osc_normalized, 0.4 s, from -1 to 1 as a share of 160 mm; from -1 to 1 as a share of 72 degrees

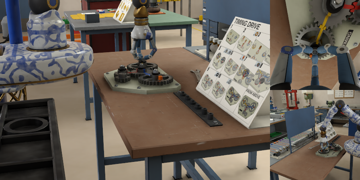R 454 144 65, 0 0 -100, -90 43 0, 16, tips 0 -16 133, 13 8 133, -14 8 133. Base. Camera 34 -1599 452, 21 94 -28, 97 -22 -3

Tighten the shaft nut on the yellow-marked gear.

[0.001, 0.001, 0.006, 0.000, 0.000, -0.143, 1.00, 0.000, 0.043, -0.025, -0.054, -0.028, -0.043, 0.049, -0.034, -0.037, 0.000, 0.000, 0.000]
